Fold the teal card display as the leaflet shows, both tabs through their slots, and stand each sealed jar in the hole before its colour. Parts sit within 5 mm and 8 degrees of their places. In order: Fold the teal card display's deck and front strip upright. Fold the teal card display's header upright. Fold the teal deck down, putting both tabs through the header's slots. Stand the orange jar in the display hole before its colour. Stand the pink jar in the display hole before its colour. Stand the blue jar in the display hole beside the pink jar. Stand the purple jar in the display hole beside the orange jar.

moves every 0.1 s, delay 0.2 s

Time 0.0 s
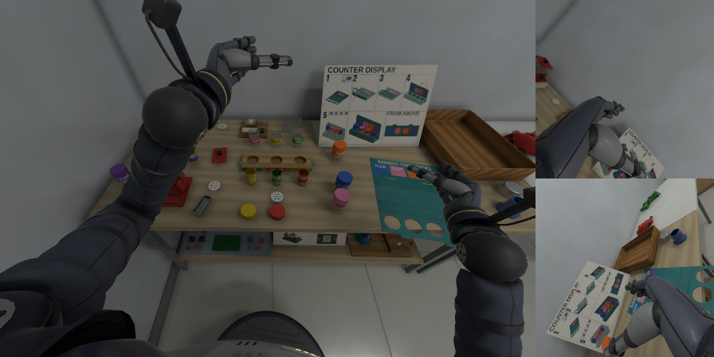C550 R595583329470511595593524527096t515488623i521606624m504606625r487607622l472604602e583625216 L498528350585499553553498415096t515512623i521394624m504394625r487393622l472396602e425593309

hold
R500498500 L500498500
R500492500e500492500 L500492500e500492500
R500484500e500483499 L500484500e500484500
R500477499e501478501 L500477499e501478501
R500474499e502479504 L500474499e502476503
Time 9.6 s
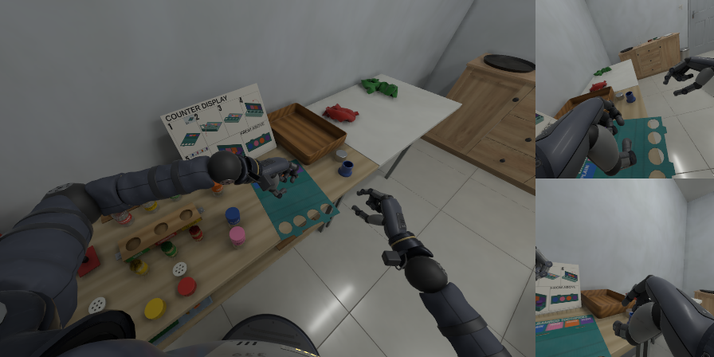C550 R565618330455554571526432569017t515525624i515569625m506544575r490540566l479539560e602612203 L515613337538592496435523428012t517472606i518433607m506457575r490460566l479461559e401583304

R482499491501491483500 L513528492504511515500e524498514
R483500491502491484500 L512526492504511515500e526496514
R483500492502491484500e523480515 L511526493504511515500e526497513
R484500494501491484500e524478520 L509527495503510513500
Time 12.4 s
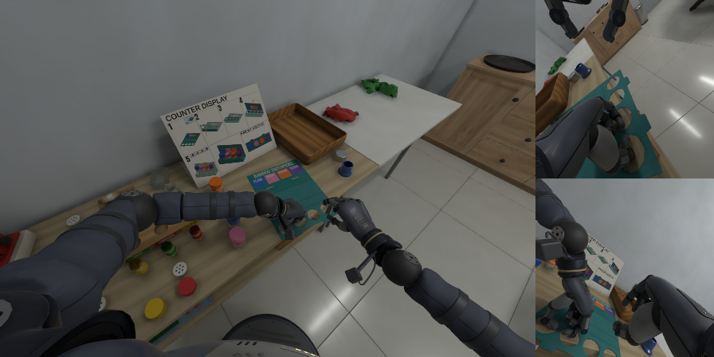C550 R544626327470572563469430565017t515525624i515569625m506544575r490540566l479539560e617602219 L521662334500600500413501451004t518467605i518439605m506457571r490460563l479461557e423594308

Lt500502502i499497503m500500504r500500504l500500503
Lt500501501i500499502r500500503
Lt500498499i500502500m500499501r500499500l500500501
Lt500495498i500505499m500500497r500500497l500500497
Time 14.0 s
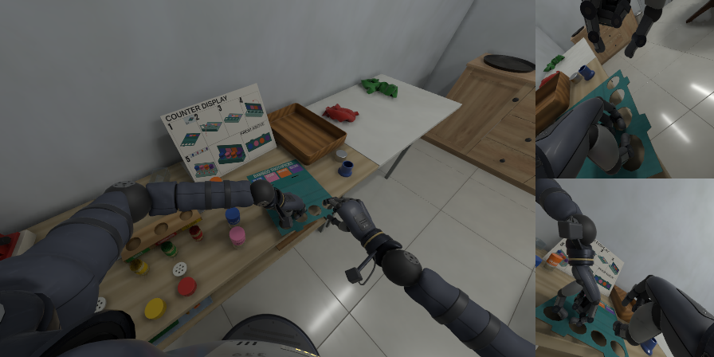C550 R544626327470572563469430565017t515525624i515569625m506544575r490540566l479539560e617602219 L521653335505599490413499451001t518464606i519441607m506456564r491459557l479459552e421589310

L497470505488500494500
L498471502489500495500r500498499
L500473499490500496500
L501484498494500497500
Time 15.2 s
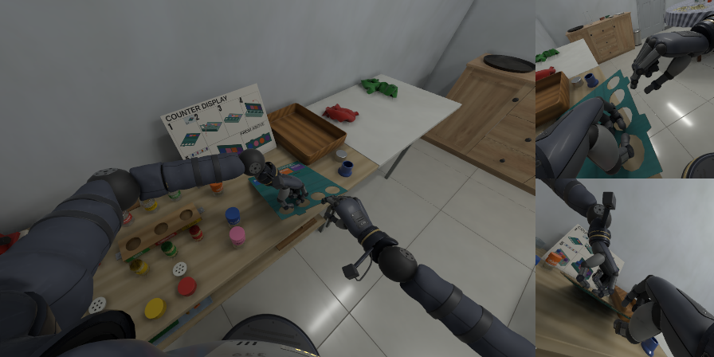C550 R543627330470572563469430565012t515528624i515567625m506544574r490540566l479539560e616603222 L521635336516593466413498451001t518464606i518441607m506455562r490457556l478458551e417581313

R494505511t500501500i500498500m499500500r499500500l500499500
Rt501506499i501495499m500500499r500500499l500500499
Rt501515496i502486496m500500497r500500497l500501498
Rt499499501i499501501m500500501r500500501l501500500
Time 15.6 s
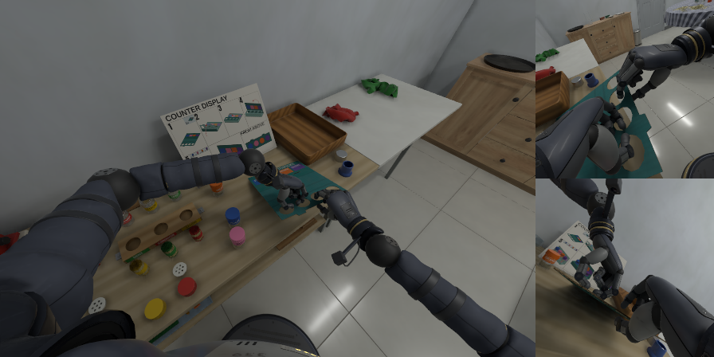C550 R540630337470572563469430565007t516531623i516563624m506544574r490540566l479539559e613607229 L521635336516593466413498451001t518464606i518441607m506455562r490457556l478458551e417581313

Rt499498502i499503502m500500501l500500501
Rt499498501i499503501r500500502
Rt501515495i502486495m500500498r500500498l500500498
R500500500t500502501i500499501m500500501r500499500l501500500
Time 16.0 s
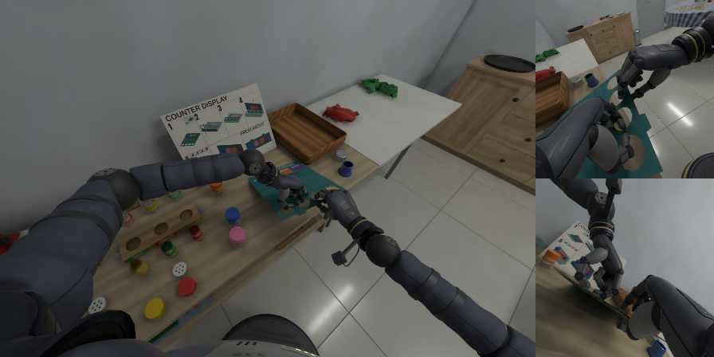C550 R540630337470572563469430565003t515534624i516561625m506544574r490540566l479539559e613607230 L521635336516593466413498451001t518464606i518441607m506455562r490457556l478458551e417581313

Rt500496502i500502502m500500501r500500501
Rt501504499i501498499m499500500r500501500
Rt502521492i503481492m500500497r500500497l500500498
Rt504530486i505473487r500500497
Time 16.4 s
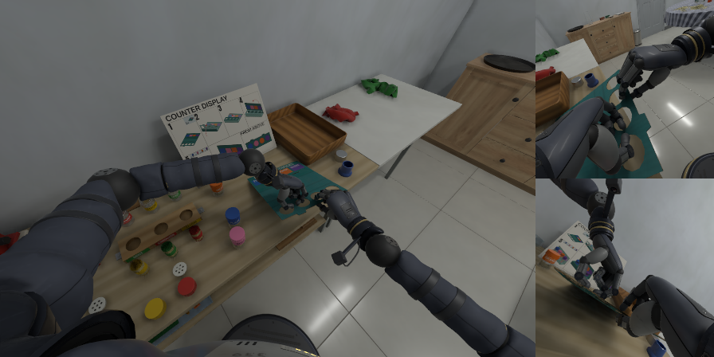C550 R540630337470572563469430565000t515537624i516558625m506544574r490540566l479539559e612607230 L521635336516593466413498451001t518464606i518441607m506455562r490457556l478458551e417581313

Rt503526487i505477488m500500497r500500497l501500497
Rm500500497r500500497l501501497
Rm500500497r500500497
Rm500500497r500500497l500500498
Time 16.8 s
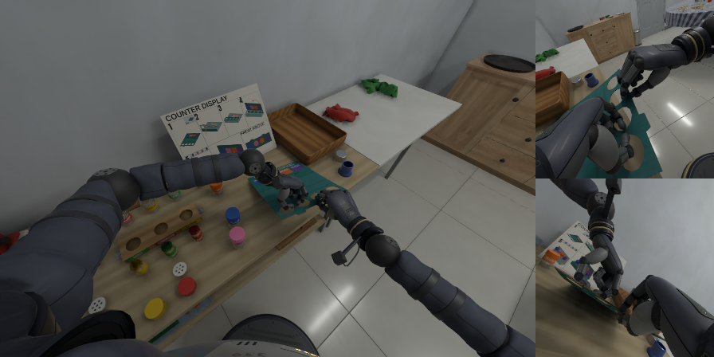C550 R540630337470572563469430565000t516542623i517553623m506544571r490540562l479539556e612607230 L521635336516593466413498451001t518464606i518441607m506455562r490457556l478458551e417581313

Rm500500497r500500497l500500498
hold
Rm500500497r500501498l500501498 Lt501496498i501504498
Lt500499499i500501499
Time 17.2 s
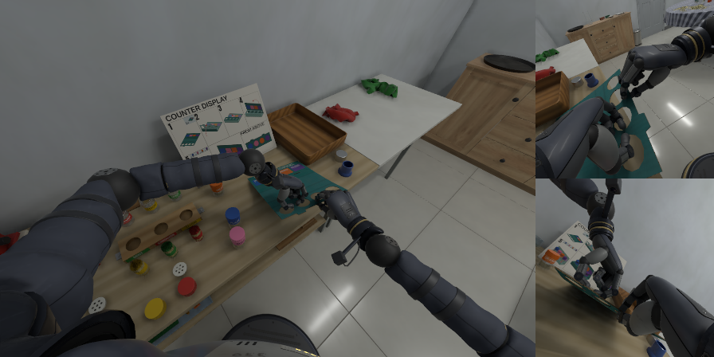C550 R540630337470572563469430565000t516542623i517553623m506544567r490540559l479540553e612607230 L521635336516593466413498451001t518464606i518441607m506455562r490457556l478458551e417581313

Lt500501500i500499500
Rm500501498r499501499l500501499 Lt500503501i500498500
Lt500504500i500496500
Lt500505500i499496500m500501504r500502504l500501503
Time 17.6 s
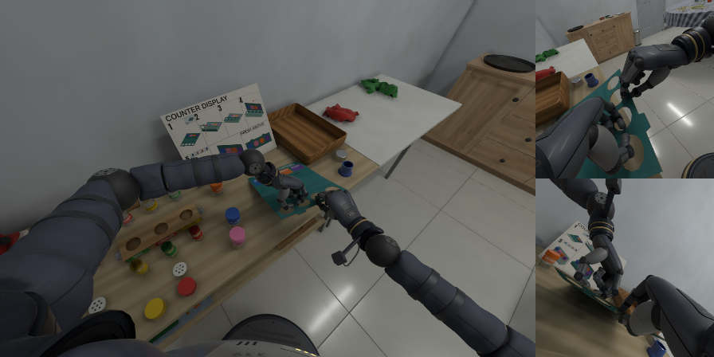C550 R540630337470572563469430565000t516542623i517553623m506544565r491541557l479541552e612607230 L521635336516593466413498451002t518465606i519441607m506455562r490457556l478458551e417581313

Rr500502499 Li499497500m500502507
Lm500501508r500502507l501502506
L499499501t500499500m500500508r500501508l501502506
L497493506t500497499i500502499m500500505r500501505
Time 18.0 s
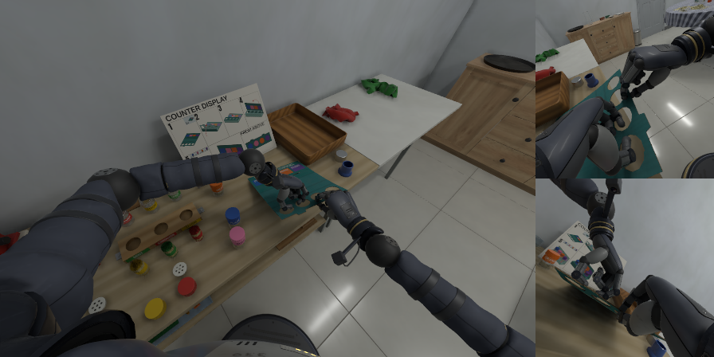C550 R540630337470572563469430565000t516542623i517553623m506545563r490542556l478542551e612607230 L521635336516593466413498451008t518470606i518436607m506457568r490459559l478459554e417581313

L493488513501501501500t500498500i500502500m500500503r500500503
L488496521504501502500t500499500
L483508526507502503500t500500501i500501501e497495501
L482514528508502503500t500499500i500501500e497497500
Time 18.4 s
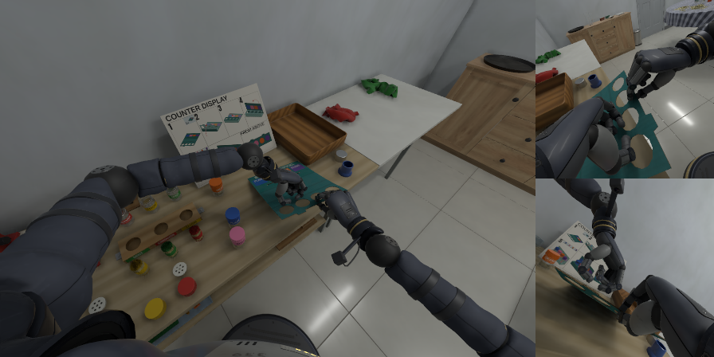C550 R540630337470572563469430565000t516542623i517553623m506545563r490543556l478542551e612607230 L519632340515593468412498452006t518468606i518437607m506457574r490460566l479461559e416580313

L482514529507502503500t500501500i500500501
L482515528507503503500t499500500
L483515526508503502500
L490518516506501501500i500501499
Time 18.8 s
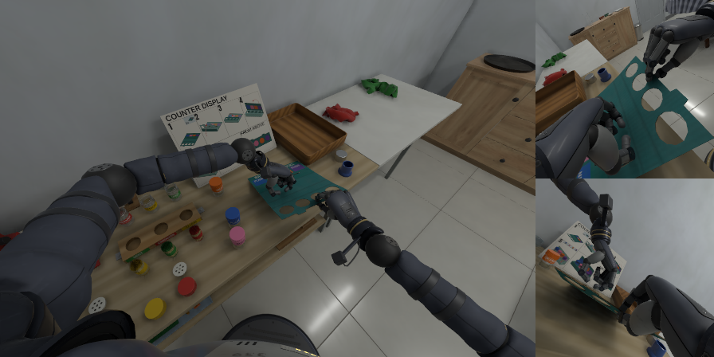C550 R540630337470572563469430565000t516542623i517553623m506545563r490543556l478542551e612607230 L511637353510597477411499454006t518468606i518438608m506457574r490460566l479461559e416579314

R500500500499500499500 L496520506503500501500
R499504501498500499500 L499519500
R499508503497500499500 L500516500t501500500
R499510504496500498500 L500515499
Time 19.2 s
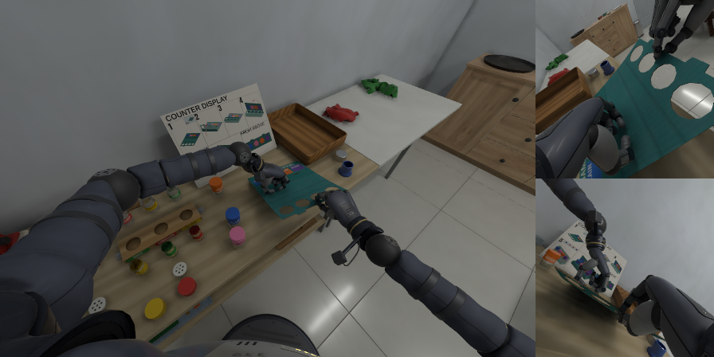C550 R540630337470572562468431565000t516542623i517553623m506545563r490543556l478542551e613607230 L507645359508598484410500456005t517468606i518438608m506457574r490460566l479461559e417582313

R498510505495500497500 L500514499
R497509506495500497500 L500514499
R497508507494500497500 L501516499i500500501
R496509508491500496500 L501518498
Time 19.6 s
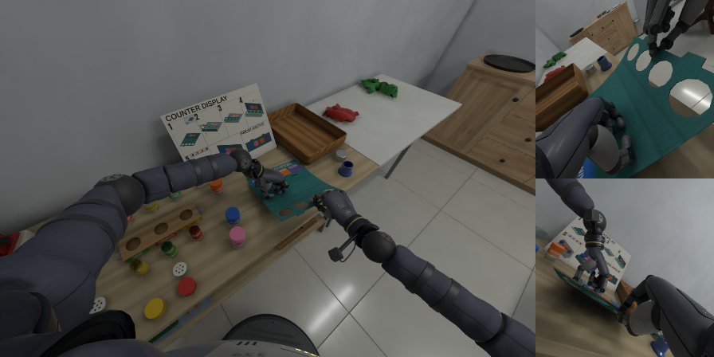C550 R539635339472577558466436569000t516542623i517553623m506545563r490543556l478542551e614605234 L507652359508598484410500456005t518468606i518439607m506457574r490460566l479461559e418585312

R495509510490500495500 L500517499
R495506510491500496500 L501514499e505503500
R495503508493500497500 L501511499
R497500506495500497500 L500509499
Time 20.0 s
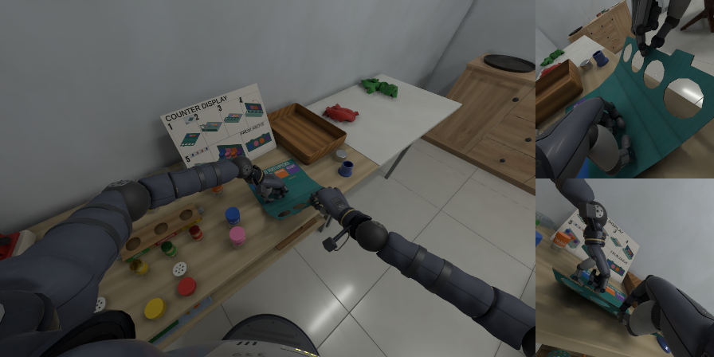C550 R537639343477585548463447577000t515542623i517553623m506545563r490543556l478542551e615600245 L507659358508598484410500456005t518468606i518439607m506457574r490460566l479461559e420588310

R498498503 L500509499
R499498502 L499508499i499498502
L499507499t499500501
Li499497502
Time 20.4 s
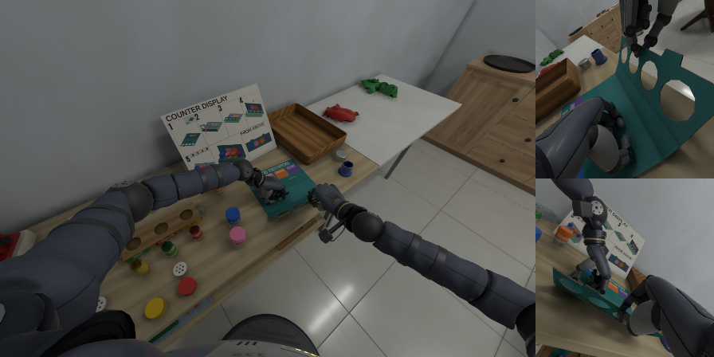C550 R537639345480588542462453580000t515542623i517553623m506545563r490543556l478542551e616597252 L508661358508598484410501456004t518467605i518440607m506457574r490460566l479461559e422589311

Lt499501502
R500497502498500499500
R497494507493499497500 Li499496502
R494491514487499494500 Lt499502502
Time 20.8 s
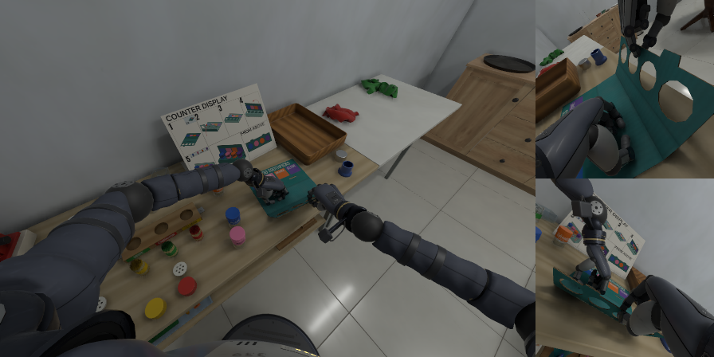C550 R536639345480588542462453580000t515542623i517553623m506545563r490543556l478542551e615597252 L508661358508598484410501456004t518467605i518439607m506457574r490460566l479461559e422589311

R492491517484499492500e495467546 Li499496503
R491491516484498492500 Li499496503
R492493516485498492500 Lt500502503
R492494515487499493500 Lt499503503
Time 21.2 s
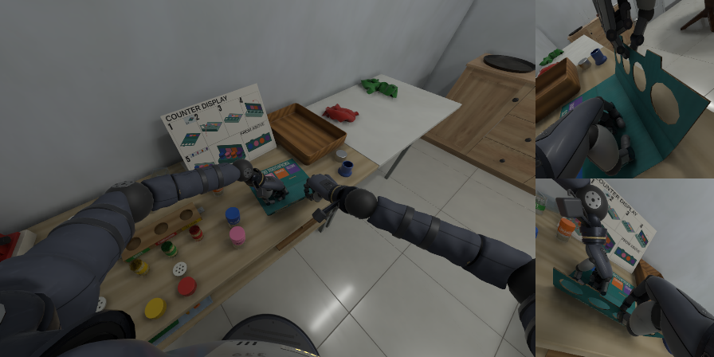C550 R534637350488596525457473586000t515542623i517553623m506545563r490543556l478542551e614588266 L508661358508598484410500456004t518467606i518439607m506457574r490460566l479461559e422589311

R491495515488499494500
R491496516488499494500
R491498517489499494500 Li499496502
R491499517489499494500
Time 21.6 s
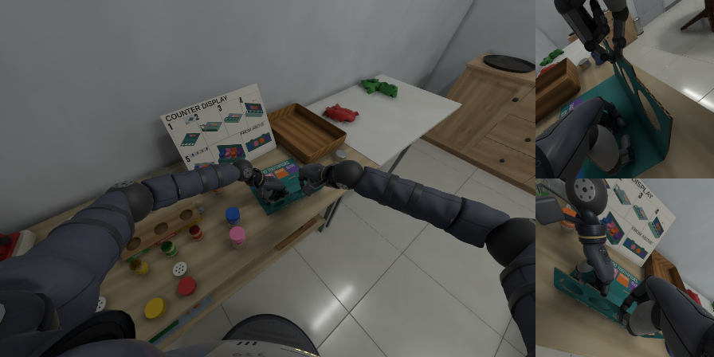C550 R531635355497600505454494589000t515543623i517553623m506545563r490543556l478542551e607579281 L507661358508598484410500456005t517467606i518439608m506457574r490460566l479461559e422589311

R491501516490499494500 Li499496502
R492502514492499495500 Lt500504502i499496502
R494501510494500497500 Lt500504503
R497501505496500498500
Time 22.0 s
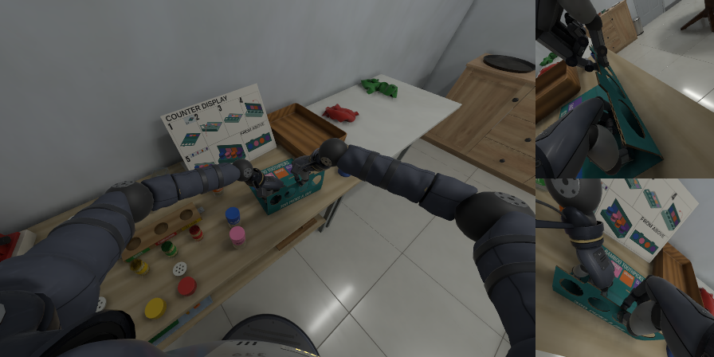C550 R528635362506599489453512587000t515543622i517554623m506545563r490543556l478542551e597574291 L508661358508598484410501456005t517467606i518438608m506457574r490460566l479461559e422589311

R499501501
R501500498 Lt499504503
R503501495
R504501493t503523489i505477488 Lt500505503
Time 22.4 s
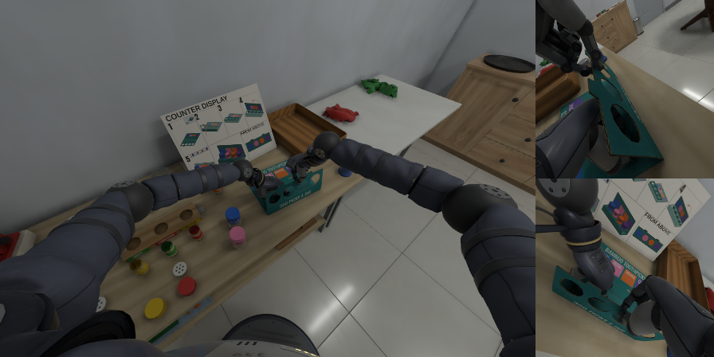C550 R527635363509598484453518586000t515543622i517554623m506545563r490543556l478542551e592573295 L508661358508598484410501456005t517467606i518438608m506457574r490460566l479461559e422589311

R504503492
R504505491 Lt500509503i499493502
R504507492 L498504499t500510502
R504509492 L498501499i499493501
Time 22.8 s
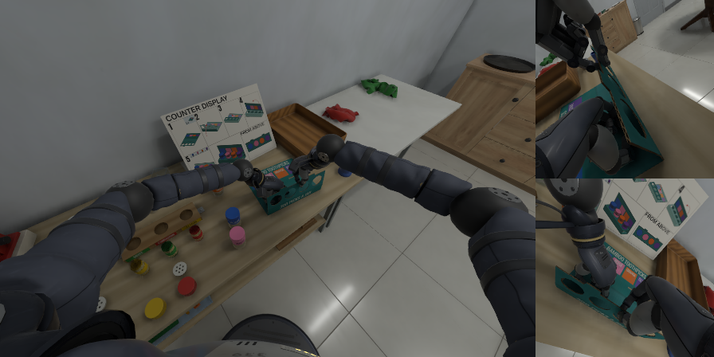C550 R528635360508599485453517587000t515543622i517554623m506545563r490543556l478542551e594573293 L508661358508598484410501456006t517468606i518437608m506457574r490460566l479461559e422589311

R504511493 L498496499t500507502i499495501
R504513493 L497490499t500503500i500499500
R504515493 L497482499t500495498i501506498m500500499r500500499
R503517494t504526487i504480490 L497478498t500491496i502509496m500500497r500500497l500499498
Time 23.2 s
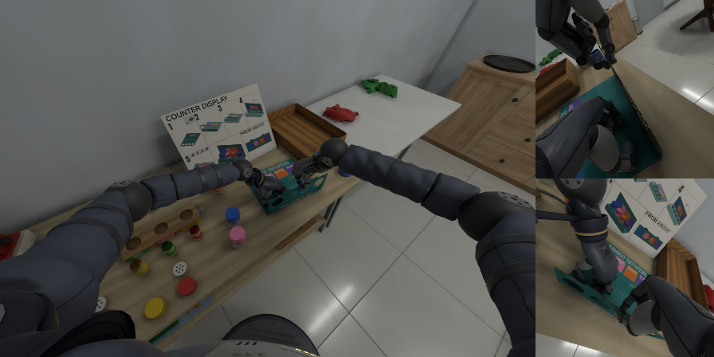C550 R530635357508599486453516587000t515542623i517552623m506545563r490543556l478542551e597574291 L507660357508598484410500456019t517477608i517430609m506457574r490460566l479461559e421589311

R502517495e501503498 L496479498t499499499i500501499m500500501r500501500l500500501
R502518495 L496480498t500499499i500501499m500500501r499500500l501500500
R501520496 L496482498t500501501i499498501m500500502r500500502l500500501
R500522497 L496483499t500501500i500501500r500500501
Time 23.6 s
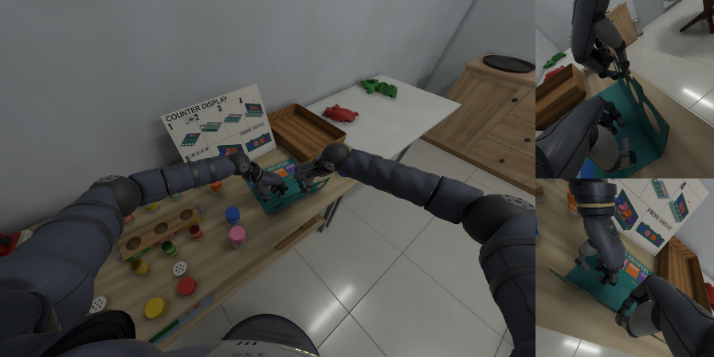C550 R531637356508599486453516587000t515537624i518546620m506545563r490543556l478542551e599575290 L505651356508599485410500456011t517472606i518436607m506457573r490460565l479461559e416585312

R500522498 L496484500t500500501i500499501
R501516499 L497485499
R501510499 L498491498
R501505499
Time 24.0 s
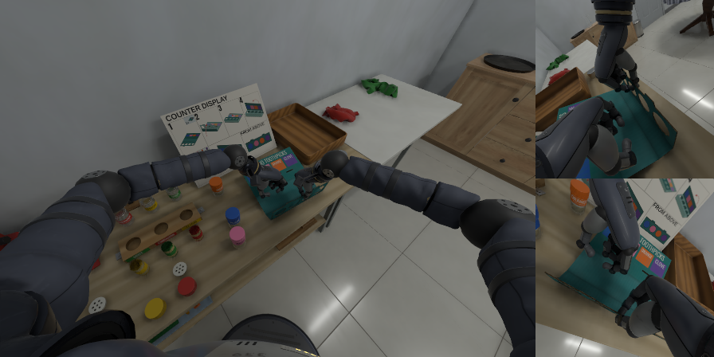C550 R532643354508598485453517586000t516536624i518546620m506545563r490543556l478542551e599576288 L504643355508598484410500456012t517473606i518435607m506457574r490460566l478461559e413581311

hold
hold
hold
hold
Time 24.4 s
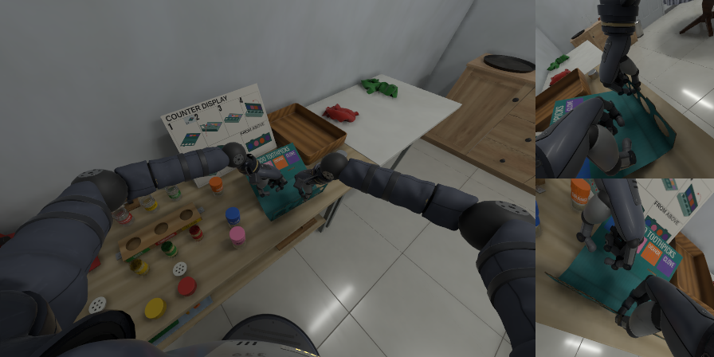C550 R532644354508599485453517586000t516536624i518546620m506545563r490543556l478542551e599577288 L504641354508598484410500456011t517472607i518435608m506457574r490460566l478461559e411580311

L501501500
hold
hold
hold
Lt500500501i499499502
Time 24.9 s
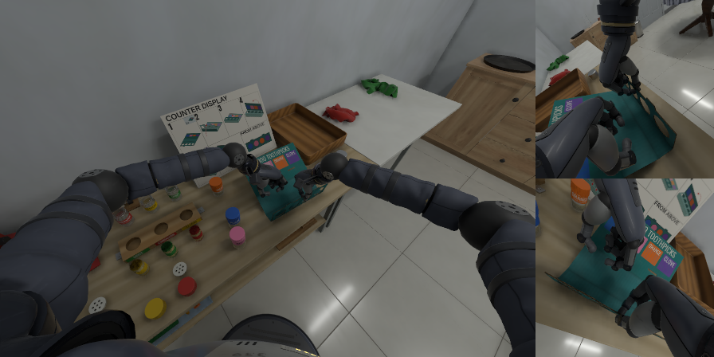C550 R532644354508599485453517586000t516536624i518546620m506545563r490543556l478542551e599577288 L504642354508598484410500456011t517472607i518435608m506457574r490460566l478461559e412580311

L500500500t501506508i498491511
Lt501517516i497476517
Lt498533515i499468513
Lt498530508i500475504
Lt499521500
Lt499509499i500494499
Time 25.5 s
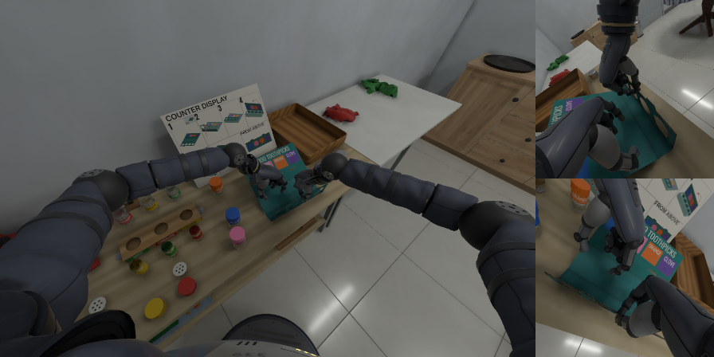C550 R532644354508599485453517586000t516536624i518546620m506545563r490543556l478542551e599577288 L504642354508598484410500456042t518490623i514410625m506457574r490460566l478461559e412580311

Lt499505499
Rt503530486 Li500497499
Ri503486492
L498497502499496500500t500492501i500513501
L494492505497489500500t500488502i500518502e494492501
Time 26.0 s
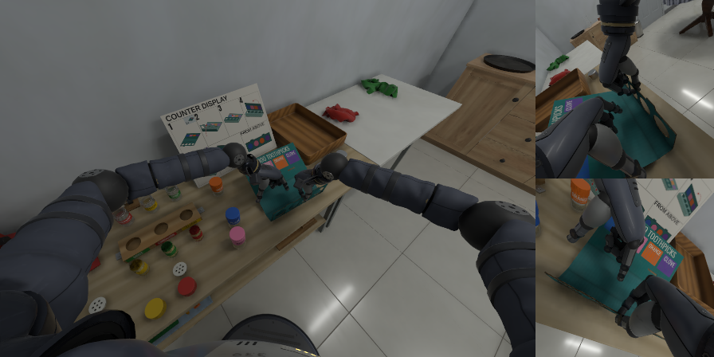C550 R532644354508599485453517586000t516536624i518546620m506545563r490543556l478542551e599577288 L504642354508598484410500456071t515512623i515395624m506457574r490460566l478461559e412580311

L492487507495484499500t500485501i500516501
L491486507494482499500t500488500i500513500
L491486508494482499500t500490500i500512500
L491486508494482499500t500489500i500512500
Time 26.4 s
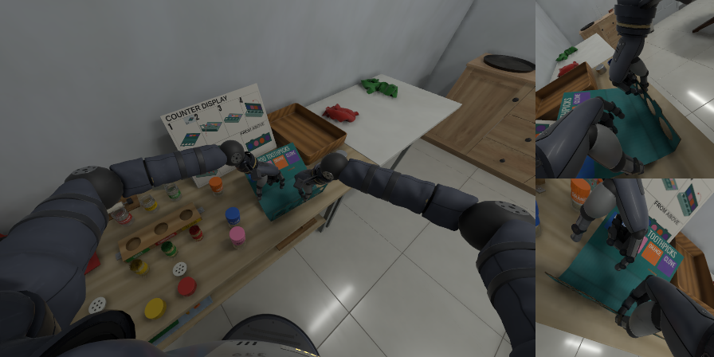C550 R531644354508599485453517586000t516536624i518546620m506545563r490543556l478542551e599577288 L502638356511598481417498444052t515501625i515412625m506457574r490460566l478461559e409578311

L491488508494482500500t500489500i500505500
L491489509494482500500t500490500i500505500
L491489510495482499500t500491500i500504500
L491490511495482499500t500496499i501509499m500500499r500500499
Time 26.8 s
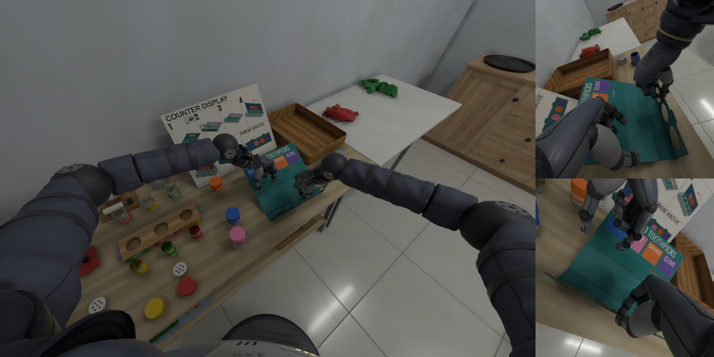C550 R532644354508599485453517586000t516537624i518546620m506545563r490543556l478542551e599577288 L498632359518596477435493424031t515487625i515425625m506457574r490460566l478461559e406575311

L491491513494482499500t500499500i500502500m499500500r500499500
L491492515494482499500t500494499i500505499e500492503
L491493516494483500500t501485497i501513497m500500497r500499498l501500498e501493503
L490495517495483500500t500499500i500498500m501500500r500501500l501500500e503496503
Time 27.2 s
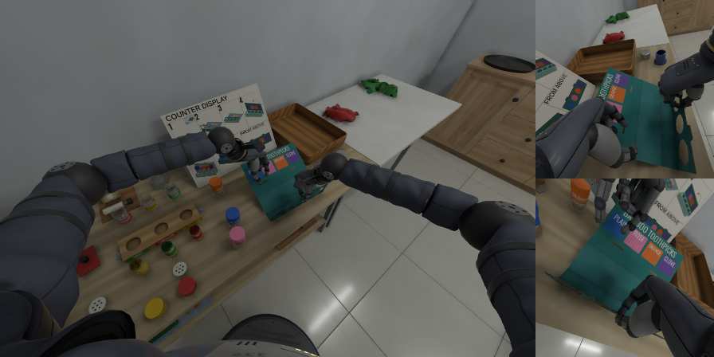C550 R532644354508599485453517586000t516537624i518546620m506545563r490543556l478542551e599577288 L495628364526593475458487410020t515479624i516431625m506457574r490460566l478461559e404574310

L491496519495482500500m500500501r500501501
L491497520494482499500i499491502
L491497520494482499500
L490498520495482500500
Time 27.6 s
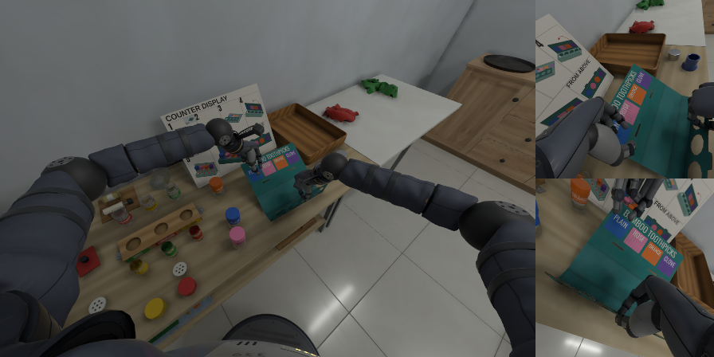C550 R532645354508599485453517586000t516537624i518546620m506545563r490543556l478542551e599578288 L491625371533591475483479404015t515475624i516432625m506457573r490460566l479461559e405571312

L491498520495482500500
L491498519495482499500
L491499518494482499500
L492501515494482499500
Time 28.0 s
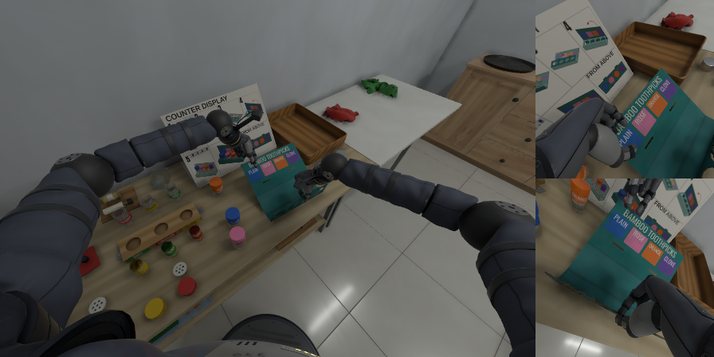C550 R532645354508599485453517586000t516537624i518546620m506545563r490543556l478542551e599577288 L487624380541588477509471405020t515477624i515429626m506457574r490460566l479461559e409571314

L494503512495482500500
L495506509495483500500
L498511506495485500500t500496499i500504499r500500499e509501503
L502517503496489499500t501492499i501508499m500500498r500499498l500500499e509503503
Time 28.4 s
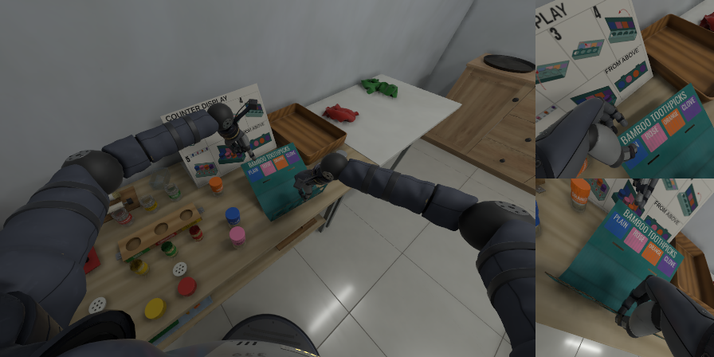C550 R532645353508599485453517586000t516537624i518546620m506545563r490543556l478542551e599577288 L484624387548586482534463413020t515477624i515429626m506457574r490460566l479461559e413571315

L507518500498493500500t500495500i500505500m500499500r500499500l500500501
L511517497t500500501i500500501r500500501l500500501
L511513496t500493499i500508498m500499500r500500499l500500499
L505506498t499500500i499501500m500500501r500501500l501500500
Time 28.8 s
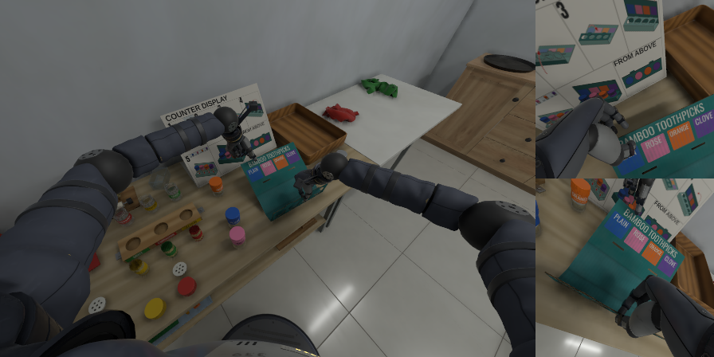C550 R532644353508599485453517586000t516537624i518546620m506545563r490543556l478542551e599577288 L485630388551585485548458423011t516471624i516435625m506457573r490460565l479461559e417572317

Lt500493498i500508498m500500499r500500499l500500499
Lt500503501i500496501m500500501r500500501l500500501
Lt500499501i500502501m500500501
L500500500t500499501i500501501
